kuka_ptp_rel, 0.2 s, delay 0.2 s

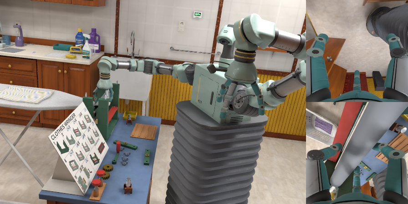R joints 64 73 -59 78 -134 114 -8, 447 -573 188, 1 3 -100, -88 47 0, 83, tips 0 -49 147, 43 25 146, -43 25 147. L joints 14 130 12 109 -87 125 -111, 271 408 528, 0 0 -100, 0 -100 0, 142, tips 0 82 147, 71 -41 147, -71 -41 147. Torso joints 430. Base. Camera 848 1089 840, -38 -86 -35, -93 37 9

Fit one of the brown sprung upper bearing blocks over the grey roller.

R: PTP_REL {A1 1.42, A2 3.28, A3 0.23, A4 10.70, A5 0.77, A6 3.15, A7 -0.21}
R: GRIP(82.5)
L: PTP_REL {A1 0.05, A2 0.00, A3 -0.01, A4 0.02, A5 0.00, A6 0.02, A7 0.00}
